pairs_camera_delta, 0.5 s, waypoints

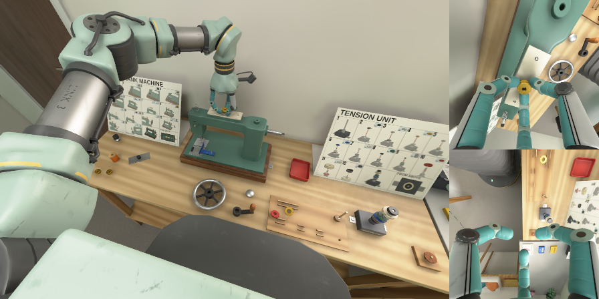R 411 112 291, 0 63 78, 72 -54 43, 40, tips 0 -28 133, 24 14 133, -24 14 133. L 0 -147 658, 0 64 77, 60 61 -51, 19, tips 0 18 146, 16 -8 146, -14 -8 146. Base. Head 16 51. Camera 694, 0 -63 -77

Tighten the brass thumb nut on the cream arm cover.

R: position x=+0 y=+0 z=+0 grip=+1 thumb thumb_x=+0 thumb_y=+0 thumb_z=+0 index index_x=+0 index_y=-1 index_z=+0 middle middle_x=+0 middle_y=+0 middle_z=-1 | L: position x=+0 y=-1 z=-1 rotation rx=+0.1 ry=+23.1 rz=+28.5 grip=-14 thumb thumb_x=+0 thumb_y=-12 thumb_z=-5 index index_x=-15 index_y=+10 index_z=-9 middle middle_x=+16 middle_y=+8 middle_z=-10 | base forward=+0 left=+0 turn_left=+0.0
